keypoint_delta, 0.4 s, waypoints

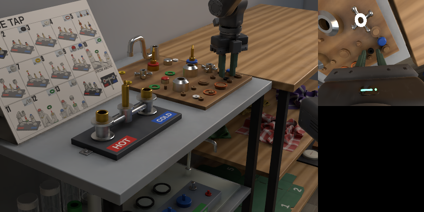R 224 510 1447, 0 100 0, 90 0 44, 29. Base. Camera 546, 1 40 92, 100 -1 0

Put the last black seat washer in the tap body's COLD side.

R500510500 B500500500
